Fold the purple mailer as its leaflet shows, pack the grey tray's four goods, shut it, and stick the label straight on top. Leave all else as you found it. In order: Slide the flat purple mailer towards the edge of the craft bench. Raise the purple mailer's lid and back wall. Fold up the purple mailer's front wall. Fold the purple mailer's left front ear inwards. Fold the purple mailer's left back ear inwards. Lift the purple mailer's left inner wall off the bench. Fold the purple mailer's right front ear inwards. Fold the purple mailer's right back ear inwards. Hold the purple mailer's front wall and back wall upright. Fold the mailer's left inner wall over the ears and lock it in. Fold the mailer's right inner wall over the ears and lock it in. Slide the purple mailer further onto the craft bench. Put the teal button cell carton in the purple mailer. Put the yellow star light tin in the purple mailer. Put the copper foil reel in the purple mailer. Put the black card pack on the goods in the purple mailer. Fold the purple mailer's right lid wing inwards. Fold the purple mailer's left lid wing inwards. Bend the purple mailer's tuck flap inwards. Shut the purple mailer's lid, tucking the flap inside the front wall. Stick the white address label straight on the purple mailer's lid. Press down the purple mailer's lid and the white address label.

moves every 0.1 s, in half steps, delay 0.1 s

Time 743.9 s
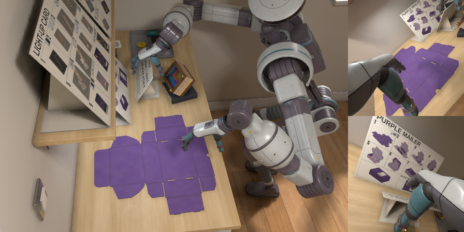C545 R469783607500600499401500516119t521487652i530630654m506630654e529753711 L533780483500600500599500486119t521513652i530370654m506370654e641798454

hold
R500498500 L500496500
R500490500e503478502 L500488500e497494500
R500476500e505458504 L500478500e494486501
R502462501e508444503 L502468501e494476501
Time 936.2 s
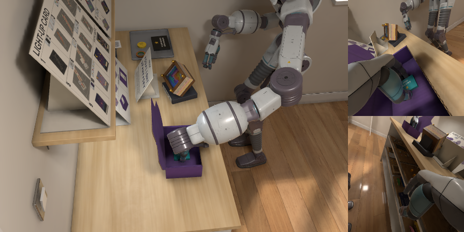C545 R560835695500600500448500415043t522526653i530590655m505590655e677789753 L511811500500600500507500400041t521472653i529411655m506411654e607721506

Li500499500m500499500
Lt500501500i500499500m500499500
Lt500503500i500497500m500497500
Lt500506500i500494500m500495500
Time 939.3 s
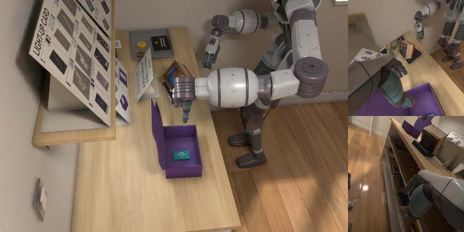C545 R560835695500600500448500415043t522526653i530590655m505590655e677789753 L511770528500600499522499402076t522490653i530394655m505394655e622704500

L476466611502484501500
L469474614502484501500
L465480613503484502500
L461482611503482502500e460506508
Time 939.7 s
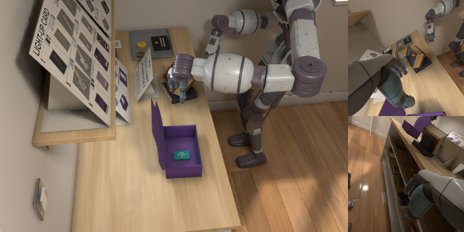C545 R560835695500600500448500415043t522526653i530590655m505590655e677789753 L506763551500600499533499405077t521491653i530394655m505394655e620703500

L461484611502482501500e451506509
L463486612502484501500e447508511
L466490614502484501500e442512515
L466486614502484501500e441510516
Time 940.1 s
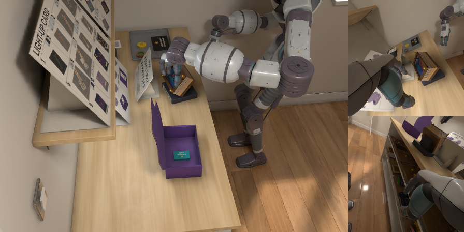C545 R560836695501600500448500415043t522526653i530590655m505590655e677789753 L499760574500600499544499410077t521491653i530394655m505394655e610705502

L470492616502484501500e436512520
L472494616502482501500
L472494616502482501500
L475496616500484500500
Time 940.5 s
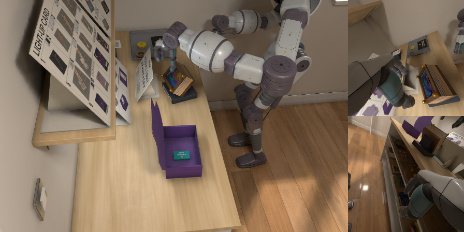C545 R560835695500600500448500415043t522526653i530590655m505590655e677789753 L493758597501600500555500416077t521491653i530394655m505394655e597708506

L475500616499484502500e421512537
L477500617500482503500e421510541
L477500617500482503500e419512547
L480502616502484501500e416516555
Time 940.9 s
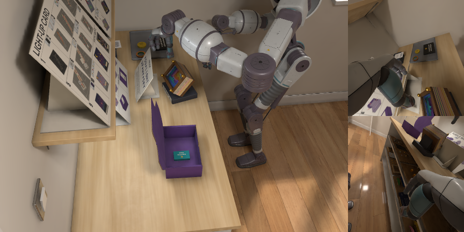C545 R560835695500600500448500415043t522526653i530590655m505590655e677789753 L488758621501600500565500424077t521491653i530394655m505394655e581710514

L478500615500484500500e414516561
L477502617499482502500e413516568
L477500617499482502500e413516575
L477504617500484503500e417516580
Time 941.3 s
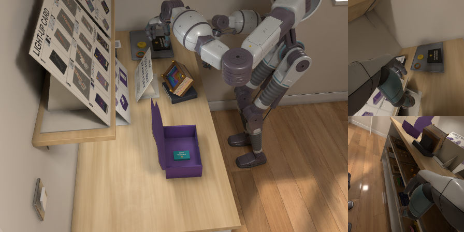C545 R560835695500600500448500415043t522526653i530590655m505590655e677789752 L483758645501600500574499432077t521491653i530394655m505394655e563713526

L475510616500484503500e420520585
L472516613499484502500e423520592
L467526610499486502500e429524597
L464536607499486502500e436528597
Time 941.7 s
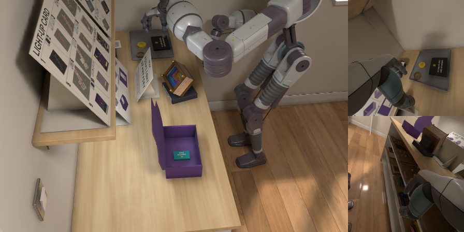C545 R560835695500600500448500415043t522526653i530590655m505590655e677789752 L478760668501600500581499441077t521491653i530394655m505394655e546717544

L461546601500488503500e446530597
L458554595500488503500e455534596
L454560587500490503500e463536594
L453568585499492502500e469538594
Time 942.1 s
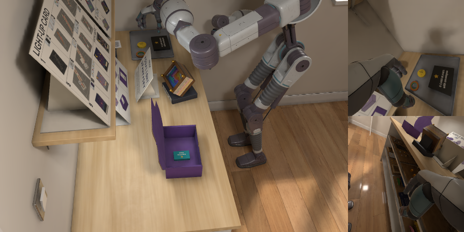C545 R560835695500600500448500415043t522526653i530590655m505590655e677789753 L470769689501600500586500449077t521491653i530394655m505394655e534722564

L451574581499492502500e476538591
L451576578500492503500e480538592
L454578573500492503500e488538588
L459580567500494503500e492538583
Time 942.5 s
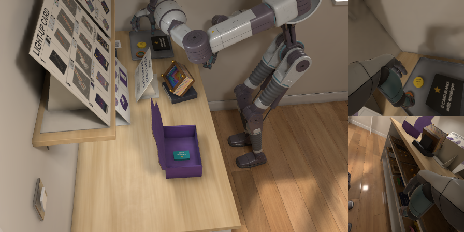C545 R560835695500600500448500415043t522526653i530590655m505590655e677789753 L460784706501600500589499454077t521491653i530394655m505394655e528729584

L470582545500496503500e501538563
L483584523e510542537
L494572505500498503500e513536517
L498558499e511530505
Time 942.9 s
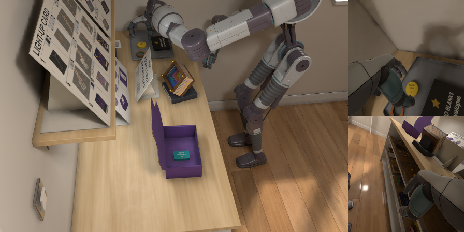C545 R560835695500600500448500415043t522526653i530590655m505590655e677789753 L455799715501600500590499456077t521491653i530394655m505394655e528737597

L498534496e507516500
hold
L501502498
hold
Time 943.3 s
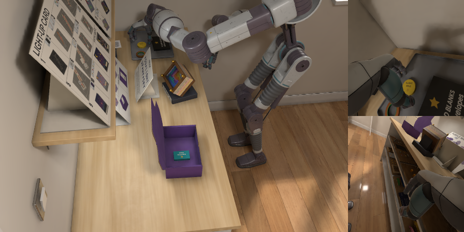C545 R560835695500600500448500415043t522526653i530590655m505590655e677789753 L455805714500600500590500457077t521491653i530394655m505394655e529740599

hold
hold
L498512499t500496500i500503500m500504500
L500526497t500492500i500506500m500507500
L500530497t500489500i500509500m500510500
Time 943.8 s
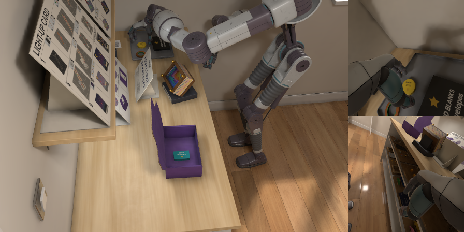C545 R560835695500600500448500415043t522526653i530590655m505590655e677789753 L455806714500600500590500457076t521490653i530394655m505394655e530741598

L500522497t500488500i500510500m500511500
L498512499t500490500i500511500m500506500
Lt500498500i500505500m500505500
Lt500498500i500506500m500504500
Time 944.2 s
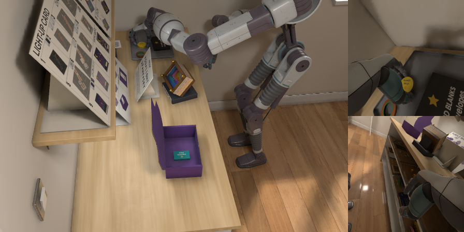C545 R560835695500600500448500415043t522526653i530590655m505590655e677789753 L455810714499600500590500457052t522477653i530405655m505406655e531743599

L503506500t500497499i500504499m500502499
Lt501490499i500508499m500503499
Lt501484497i500511497m500504498
Li500511498
Lt501483497i500513498m501506499
hold
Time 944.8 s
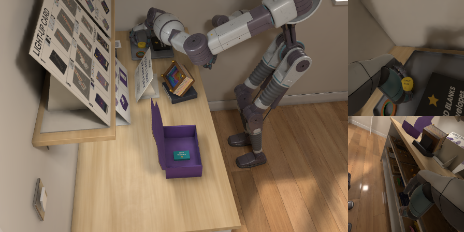C545 R561835695500600500448500415043t522526653i530590655m505590655e677789753 L455810714500600500590500457047t521476653i530408654m505409654e531743599

hold
L500480500
L501454498
L504418495e484458481
L510404483e484450468
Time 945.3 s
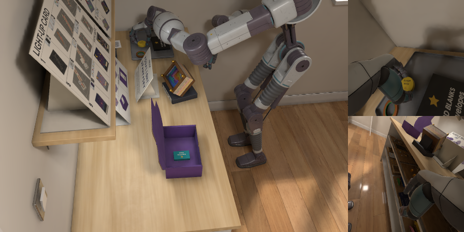C545 R560835695500600500448500415043t522526653i530590655m505590655e677789753 L455806714500600500590500457046t521476653i530408655m506410654e530742598

L523402462t502484497i499511498m500505499e493452445
L538416441e504464426
L545422429e511466417
L545424424e514466416
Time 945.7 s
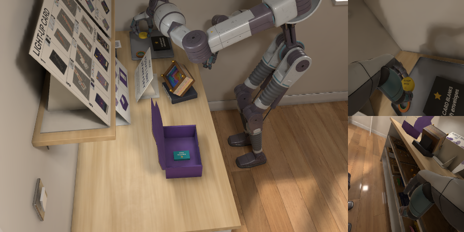C545 R560835695500600500448500415043t522526653i530590655m505590655e677789753 L459788707499600500590501457046t522476653i530408655m506410654e529733588

L547424423500500497500t501485497e518464417
L547428423i500510498m500504499e523464418
L545432419500498497500t501485498e527464418
L542440412e534466416
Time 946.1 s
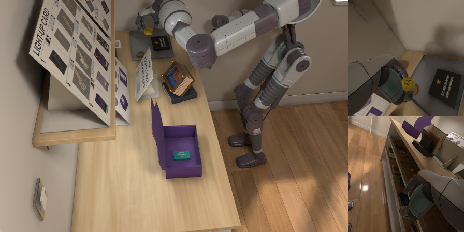C545 R560835695500600500448500415043t522526653i530590655m505590655e677789753 L469772691499600500590501457046t522476653i530408655m506410654e533726570

L541448403e540470411
L537456398e549472409
L535468394e557478408
L530474391500498497500t501486498e565476411
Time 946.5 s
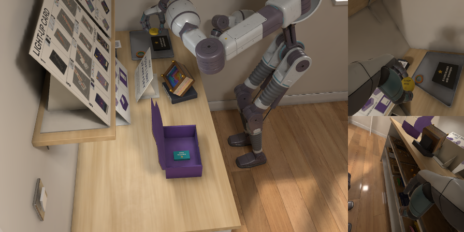C545 R561836695501600500448500415043t522526653i530590655m505590655e677789753 L477761672499600500591501458046t522476653i530408654m506410654e541721552

L528488387t501487498i500509499e572482411
L524492386500498497500e578484413
L522498385m500503499e583486417
L522500385t501488498e587484422
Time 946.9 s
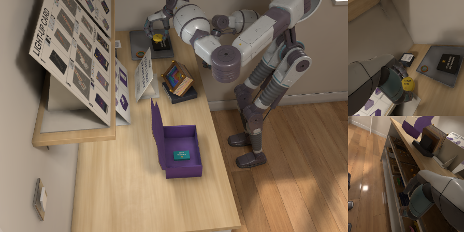C545 R560835695500600500448500415043t522526653i530590655m505590655e677789753 L483758649499600500591501458047t522476653i530408655m506410654e556717533

L522500385500498500500i499508498e590482427
L521500387t501489498e594480432
L521500387500498497500e594478440
L521500387500498497500t501487498i500509499e594478445
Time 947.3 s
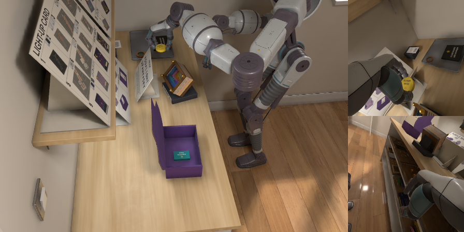C545 R560835695500600500448500415043t522526653i530590655m505590655e677789753 L487757626499600500591501459047t522476653i530408654m505410654e574713518

L522502385t502484497i500510498m501504499e597478449
L524502386500498500500t502483497i500511498e597476455
L525502387t502482497i499512498m500505499e595472461
L529504390500498500500t501483497
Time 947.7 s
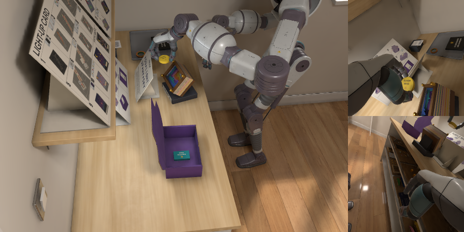C545 R560835695500600500448500415043t522526653i530590655m505590655e677789753 L491758602500600500592500460046t522476653i530408654m506410654e594709507

L533510390
L536512390501498498500
L539514392t501485497m501505499
L542516395498498499500
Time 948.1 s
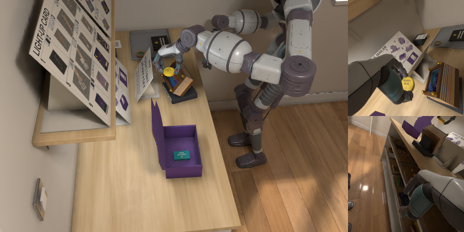C545 R560835695500600500448500415043t522526653i530590655m505590655e677789753 L498759580500600500592500461046t522476653i529408655m505410654e615704501

L544520396498496499500i500511498
L544524396
L539528395500498500500t500486497m500504499
L531532394500498500500
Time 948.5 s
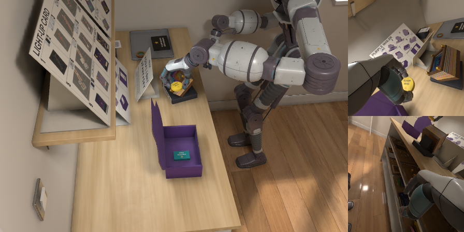C545 R560835695500600500448500415043t522526653i530590655m505590655e677789753 L507763558500600500593500463046t522476653i530408655m506410654e633698498

L521538394
L513544393t501484497
L507550396500498500500
L500552398t501482497i500512498m501505499
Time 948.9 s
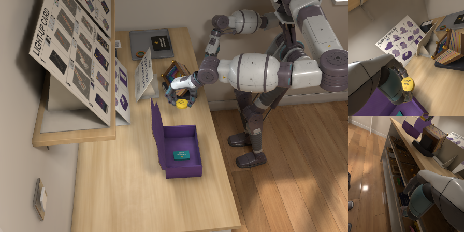C545 R560835695500600500448500415043t522526653i530590655m505590655e677789753 L512771536500600500593500463046t522476653i530408654m505410654e643695498

L498556404
L497560416497498500500
L500568446
L499570474t501484498
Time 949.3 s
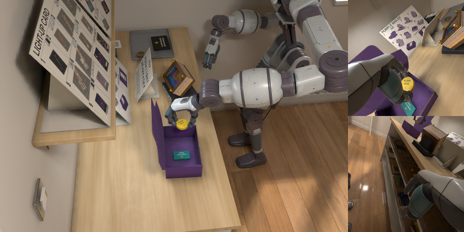C545 R560835695500600500448500415043t522526653i530590655m505590655e677789753 L511783517500600501593500464046t522476653i530408655m506410654e643696498

L500572493e480514500
L501570498t501485498i499511499
L500568500t501486498i499510499m500504499
L502570501t501487498i499509499
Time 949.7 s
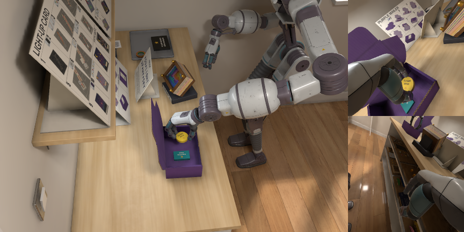C545 R560835695500600500448500415043t522526653i530590655m505590655e677789753 L511797513500600500593500464046t522476653i530409655m506410654e639700499

L500560500t501489498i499508498m500503499
L500548500t501491499i500507499
L500528500t501492499i500506499m500502500
Lt501491499
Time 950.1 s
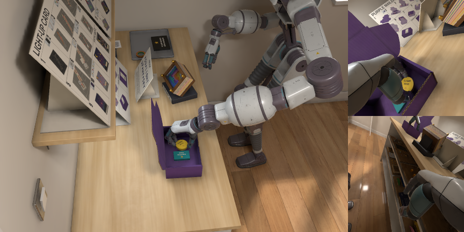C545 R560835695500600500448500415043t522526653i530590655m505590655e677789753 L511810513500600500594500465047t522476653i530408655m506410654e636704499

Lt501490499
hold
Lt500493499i500505499
Lt500498500i500502500m500501500
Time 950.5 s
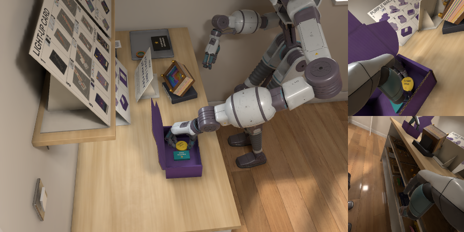C545 R560835695500600500448500415043t522526653i530590655m505590655e677789753 L511811513500600500594500465047t522476653i530408655m506410655e635705499

Lt500501500i500499500m500499500
hold
Lt500501500i500499500m500499500
Lt500501500i500499500m500499500
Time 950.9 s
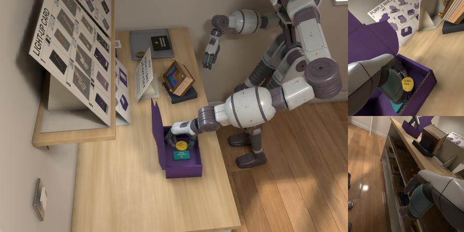C545 R560835695500600500448500415043t522526653i530590655m505590655e677789753 L511811513500600500594500465051t522479654i530406655m505409655e635705499

Lt500503500i500497500m500497500
Lt500506500i500494500m500492500
Lt500506500i500494500m500491500
Lt500504500
hold
Lm500499499
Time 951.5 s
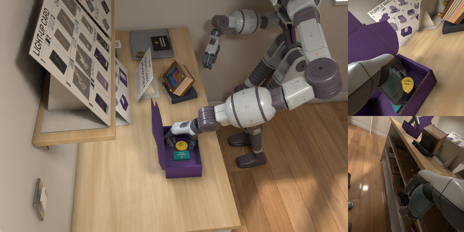C545 R560835695500600500448500415043t522526653i530590655m505590655e677789753 L511811513500600500594500465064t522484654i530400655m505400655e635705499

hold
Lm501500499
L500496500
L500478500
L500454500
L500432500
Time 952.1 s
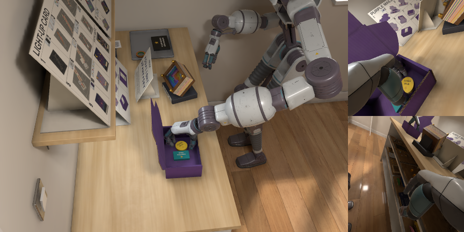C545 R560835695500600500448500415043t522526653i530590655m505590655e677789753 L511809513500600500594500465065t522485654i530400655m506399654e636704499

L502420501
L500418500
L500420500
L500436500
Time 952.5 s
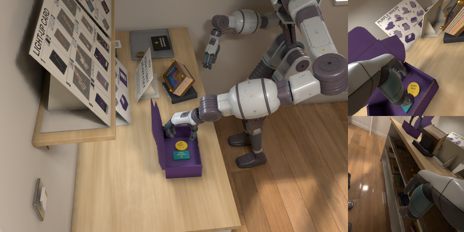C545 R560835695500600500448500415043t522526653i530590655m505590655e677789753 L511794513500600499594500465065t522485654i530400655m506399654e641699499

L499454502
L500478500
hold
hold
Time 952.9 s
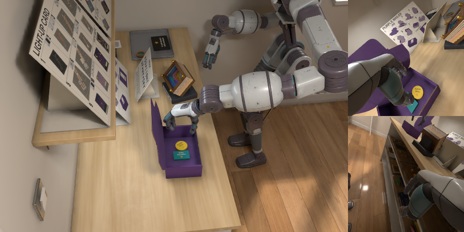C545 R560835695500600500448500415043t522526653i530590655m505590655e677789753 L511784513500600499594500465065t522485654i530400655m506399654e643696498

hold
Li499498500m499501500
Lt500506501i498491501m500513496
Lt500517501i495481501m501535476
Lt500523499i493477498m502543453
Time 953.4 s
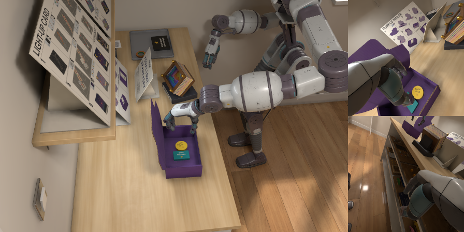C545 R560835695500600500448500415043t522526653i530590655m505590655e677789753 L511784513500600500594500465067t522488654i529394656m506407652e643696498

Lt500522497i494481496m502531447
Lm501513468
Lm501503488
Lm500500494
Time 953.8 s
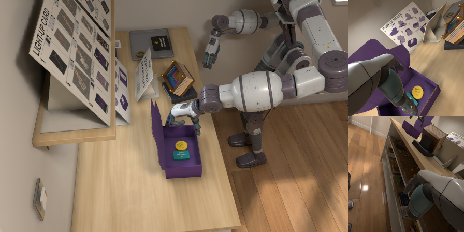C545 R560835695500600500448500415043t522526653i530590655m505590655e677789753 L511784513500600500594500465083t522512652i522372653m508446598e643696498

hold
Lt500501500
hold
hold
hold
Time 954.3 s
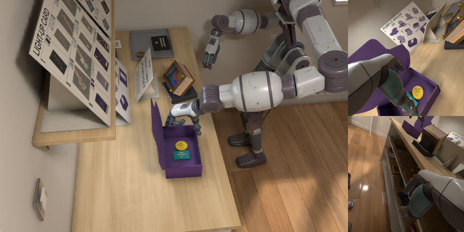C545 R560835695500600500448500415043t522526653i530590655m505590655e677789753 L511784513500600500594500465085t521514652i522371653m508446593e643696498

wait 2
L500486524502498501500t500493502i499509502
L501470553502496501500t500490502i499512502
L501454580500494500500t500487501i500514501
L503448594500492497500t500488500i500512500
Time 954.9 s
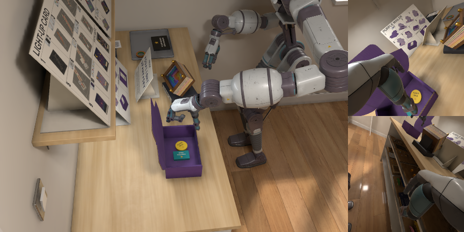C545 R560835695500600500448500415043t522526653i530590655m505590655e677789753 L511780520499600500594501466073t522507653i521381654m508446593e644696498

L500448602501492498500t500490499i500511500
L496450604500490500500t500490500i500510498
L488454605500490500500t500491500i501511493
L478458608500490500500t500490496i502510487e451510499
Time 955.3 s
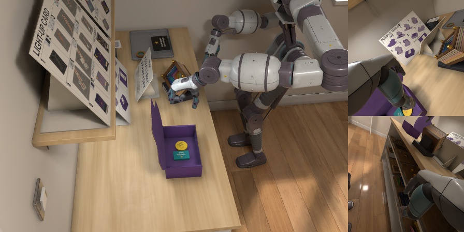C545 R560835695500600500448500415043t522526653i530590655m505590655e677789753 L511769541500600499596500473052t522493653i522396653m508446593e644695498

L468466608501490498500t501489488i502510483
L460468609500488500500t502490484i502509488
L455474609500488500500t502492485i502509494
L455480606500488500500t501493490i501510499
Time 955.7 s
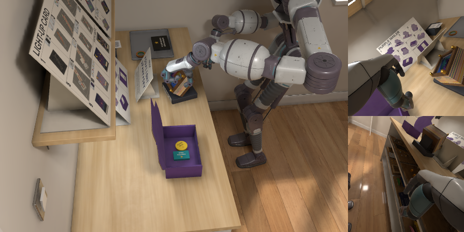C545 R560835695500600500448500415043t522526653i530590655m505590655e677789752 L505762563500600500598500481031t523479640i525409636m508446593e631698498

L457484607500490500500t500491495i500505500
L459486607500490500500t500490498i501505500e392530523
L463488609500488500500i500503500e390526529
L466490611500488500500t500497500e387528536
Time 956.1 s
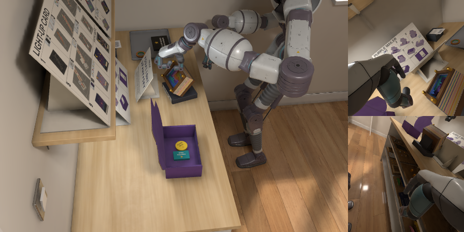C545 R560835695500600500448500415043t522526653i530590655m505590655e677789753 L496759584500600500599500489017t524469633i526417635m508446593e610705502

L471494615499490502500e387530544
L474498614499490502500t500499500i500501500e386530551
L476498614500490500500e388528559
L477498612500490500500t500499499i500503499m500500499e390526566
